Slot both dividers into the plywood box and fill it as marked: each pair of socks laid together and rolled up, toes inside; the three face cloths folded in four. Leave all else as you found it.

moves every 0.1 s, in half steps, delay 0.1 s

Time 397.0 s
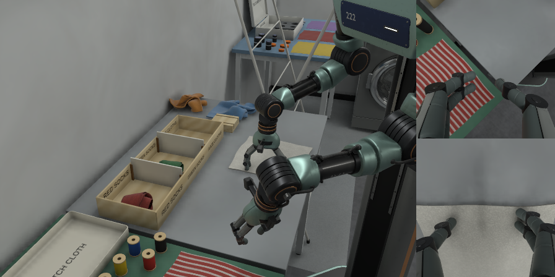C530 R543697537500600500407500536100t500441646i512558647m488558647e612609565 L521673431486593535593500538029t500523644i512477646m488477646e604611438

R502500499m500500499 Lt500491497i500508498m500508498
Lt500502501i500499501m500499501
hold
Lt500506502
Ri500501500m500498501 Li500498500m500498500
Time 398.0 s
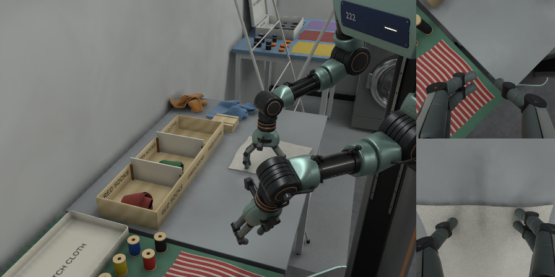C530 R542694536499600498406500535095t500443646i512556647m488555647e612609565 L521673431486593535593500537030t500524645i512477646m488477646e604611438

R492466494496494501500t500502500i500496500m500496500
R490468490495494504500t500500499m500497499
R488470489495494504500t500503499i500498499m500497499
R486474483494492502500t500502499i500497499m500496499
R480478475493488501500t500506500i500493500m500495500
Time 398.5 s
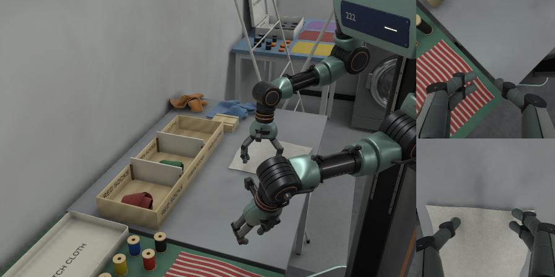C530 R539686533497600493404499529083t500450646i512551647m488548647e612609566 L521673431486593535593500537030t500524645i512477646m488477646e604611438

R471480465492484499500t500503500i500495500m500495500
R463480455492482499500t500507500i500492500m500495500
R457480448492480499500t500508500i500495500m500495500
R454480442490476498500t500508500i500492500m500495500
R449480436487474497500t500504500i500495500m500495500
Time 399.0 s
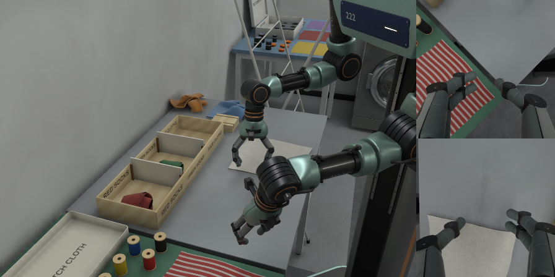C530 R529681521500599485401502513066t500458646i512542647m488541646e604612560 L521673431486593535593500537030t500524645i512477646m488477646e604611438

R448480434487474497500t500505500i500492500m500495500
R447480430486472499500t500505500i500495500m500495500
R447482430487472500500t500505500i500495500m500495500
R447484430487474500500t500505500i500495500m500495500
R449484433487474500500t500505500i500495500m500495500
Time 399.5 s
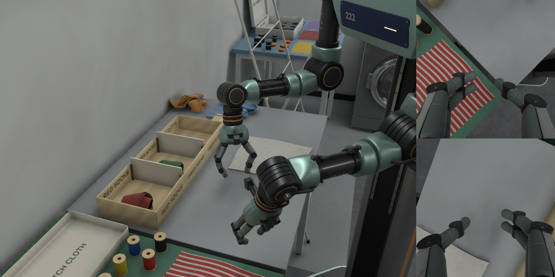C530 R513676501507596474401503485050t500466646i512533647m488533646e583615545 L521673431486593535593500537030t500524645i512477646m488477646e604611438

R452486439487476500500t500505500i500495500m500495500
R457488445489480499500t500505500i500495500m500495500
R463488453490482500500t500505500i500495500m500495500
R474490462491486502500t500505500i500495500m500495500
R481492471493490501500t500502500i500499500m500499500
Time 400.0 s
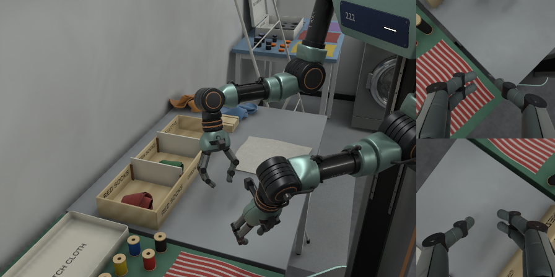C530 R502673486513593467406501466035t500474646i512526647m488526646e568612536 L521673431486593535593500537030t500524645i512477646m488477646e604611438

R489494483496494501500t500505499i500496499m500497499
R495496494t500502500i500498500m500499500
Rt500504499i500496499m500497500
Rt500499500i500499500m500499500 L501498502
Rm500499500
hold
Ri500501500
